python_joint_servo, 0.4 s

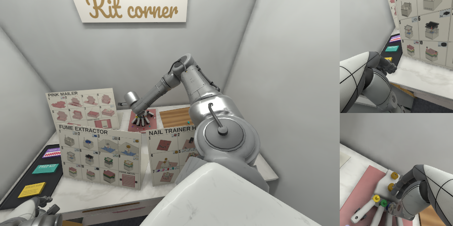R joints 77 67 -108 100 48 -66 125, 679 -447 85, 0 0 -100, 57 -82 0, 21, tips 15 32 135, 26 69 135, 7 69 136, -11 43 72. L joints 13 9 -34 138 -9 -114 34, 469 134 133, 0 0 -100, -100 0 0, 104, tips 9 10 133, 25 -112 135, 6 -113 135, -11 -113 131. Torso joints 794. Base. Head -53 41. Camera 106 -69 661, 45 -60 -66, -80 -61 0
right.servo_j([1.340, 1.173, -1.893, 1.740, 0.840, -1.150, 2.180])
right.gripper.move(0.021)
right.move_thumb(0.015, 0.032, 0.135)
right.move_index(0.026, 0.069, 0.135)
right.move_middle(0.007, 0.069, 0.136)
right.move_ring(-0.011, 0.043, 0.072)
left.servo_j([0.226, 0.156, -0.587, 2.415, -0.156, -1.988, 0.591])
left.gripper.move(0.104)
left.move_thumb(0.009, 0.010, 0.133)
left.move_index(0.025, -0.112, 0.135)
left.move_middle(0.006, -0.113, 0.135)
left.move_ring(-0.011, -0.113, 0.131)
torso.move(0.794)
base.move(0.000, 0.000, 0.000)
head.move(-0.919, 0.720)

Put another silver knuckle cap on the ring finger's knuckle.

right.servo_j([1.355, 1.267, -1.927, 1.827, 0.812, -1.136, 2.187])
right.gripper.move(0.023)
right.move_thumb(0.015, 0.031, 0.135)
right.move_middle(0.007, 0.070, 0.136)
left.servo_j([0.235, 0.153, -0.584, 2.420, -0.154, -2.001, 0.590])
torso.move(0.791)
head.move(-0.917, 0.721)
